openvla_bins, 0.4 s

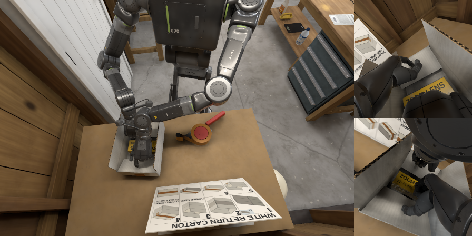R -172 85 848, 19 37 91, -3 93 -37, 13, tips 22 8 124, 20 35 72, 6 35 72, -9 33 67, -20 34 62. L -171 180 796, -10 46 88, 5 -89 46, 0, tips 54 -74 95, 24 -93 125, 6 -36 72, -9 -33 67, -20 -33 63. Base. Camera 874, -4 -45 -89

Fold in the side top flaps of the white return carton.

129 133 145 136 127 127 34 129 128 128 128 128 128 128 128 128 128 128 128 128 128 128 128 140 139 128 128 128 0 129 128 128 129 130 128 128 128 128 128 128 128 128 128 128 128 128 128
